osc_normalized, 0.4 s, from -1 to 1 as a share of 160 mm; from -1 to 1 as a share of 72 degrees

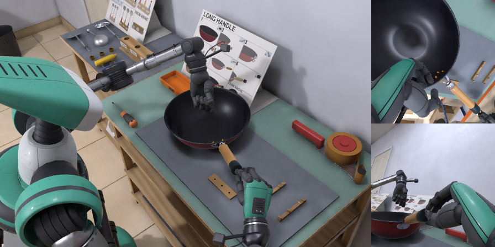R 564 -221 168, 13 94 -31, 45 22 86, 0, tips 15 39 124, 23 53 125, 5 52 125, -10 40 59, -21 40 53. L 598 38 186, -18 -91 -37, -19 -34 92, 5, tips 18 -32 107, 18 -62 108, 6 -44 74, -10 -41 66, -21 -39 60. Base. Camera 262 -769 952, 21 70 -68, 93 -36 -8

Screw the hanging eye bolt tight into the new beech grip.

[0.011, 0.001, -0.004, 0.047, 0.394, -0.133, 0.99, 0.000, 0.000, 0.000, 0.000, 0.000, 0.000, 0.000, 0.000, 0.000, 0.000, 0.005, -0.010, -0.002, 0.006, -0.009, 0.000, 0.000, 0.000, 0.000, 0.000, 0.000, 0.90, 0.000, 0.000, 0.000, 0.000, 0.000, 0.000, 0.000, 0.000, 0.000, 0.000, 0.000, 0.000, 0.000, 0.000, 0.000, 0.000, 0.000, 0.000]
